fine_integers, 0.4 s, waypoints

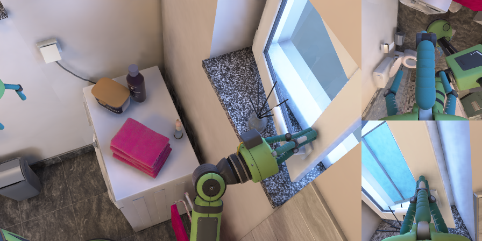R 558 -541 795, 71 -67 21, -70 -69 17, 2. L 403 214 588, 0 0 -100, 0 -100 0, 102. Camera 183 -410 1430, 42 17 -89, 41 -91 1
55784,-54143,79483,15576,-4653,17991,202,40335,21417,58848,31404,27,35,10199

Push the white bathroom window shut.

59753,-59292,79306,15714,-4698,17981,21,40406,21360,58887,31411,29,16,10200
